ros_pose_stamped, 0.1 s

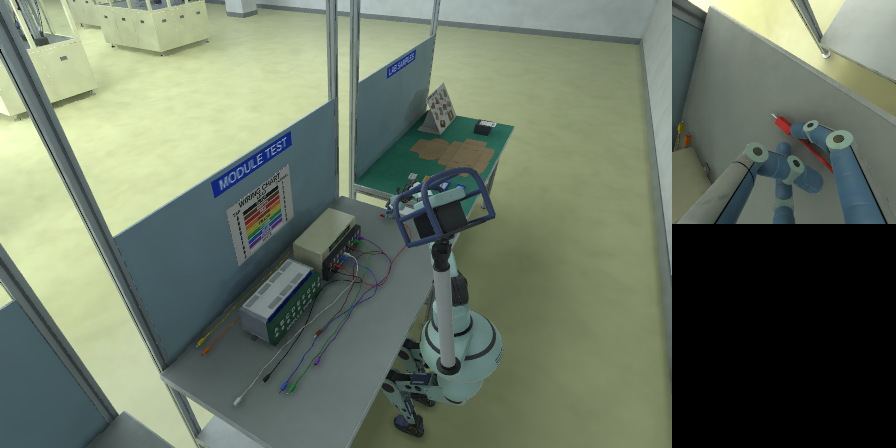R 476 -547 32, 59 3 -80, -80 -2 -59, 26, tips 0 28 102, 15 9 147, -15 8 147. Base. Camera -198 1156 1350, 40 -68 -61, -87 -50 -1
pose: {position: {x: 0.4757, y: -0.5470, z: 0.0321}, orientation: {x: -0.681, y: 0.662, z: -0.214, w: 0.228}}
gripper: {position: 0.0261}
thumb: {thumb_x: 0.0000, thumb_y: 0.0284, thumb_z: 0.1024}
index: {index_x: 0.0154, index_y: 0.0086, index_z: 0.1468}
middle: {middle_x: -0.0148, middle_y: 0.0083, middle_z: 0.1470}
base: {forward: 0.0000, left: 0.0000, turn_left: 0.000}

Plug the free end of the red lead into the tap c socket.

pose: {position: {x: 0.4778, y: -0.5477, z: 0.0291}, orientation: {x: -0.688, y: 0.655, z: -0.215, w: 0.228}}
gripper: {position: 0.0263}
thumb: {thumb_x: 0.0000, thumb_y: 0.0285, thumb_z: 0.1023}
index: {index_x: 0.0154, index_y: 0.0083, index_z: 0.1467}
middle: {middle_x: -0.0149, middle_y: 0.0085, middle_z: 0.1470}
base: {forward: 0.0000, left: -0.0002, turn_left: 0.000}
